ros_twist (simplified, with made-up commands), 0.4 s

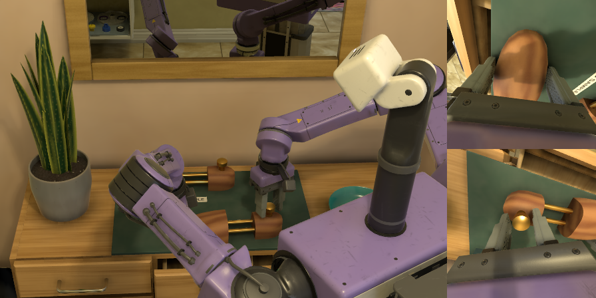R 479 -90 80, 1 0 -100, 1 100 0, 38. L 560 90 25, -11 -24 -97, 91 -41 0, 85. Base. Camera -552 724 1173, 68 -45 -58, -53 -85 3

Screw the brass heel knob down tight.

right_twist: {linear: {x: 0.000, y: 0.000, z: 0.000}, angular: {x: 0.00, y: -0.01, z: 0.63}}
right_gripper: {position: 0.028}
left_twist: {linear: {x: 0.000, y: 0.000, z: 0.000}, angular: {x: 0.00, y: 0.00, z: 0.00}}
left_gripper: {position: 0.075}
cmd_vel: {linear: {x: 0.000, y: 0.000}, angular: {z: 0.000}}
